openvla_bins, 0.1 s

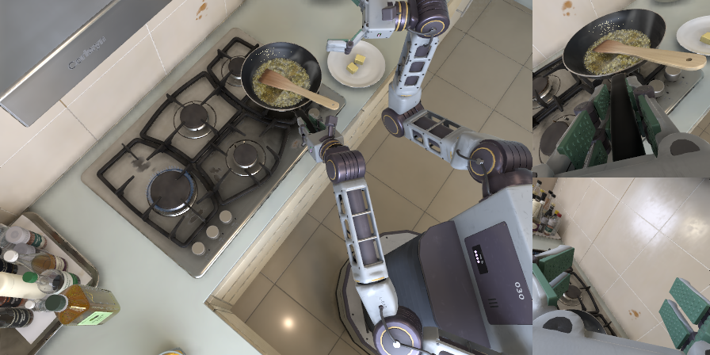R 139 -365 893, -100 -1 8, 1 -100 0, 112. L 120 -148 1112, -30 -53 79, 94 -33 13, 24. Camera 1135, 0 -35 -94

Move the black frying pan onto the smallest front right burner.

128 128 128 128 128 128 255 129 128 134 128 128 128 0
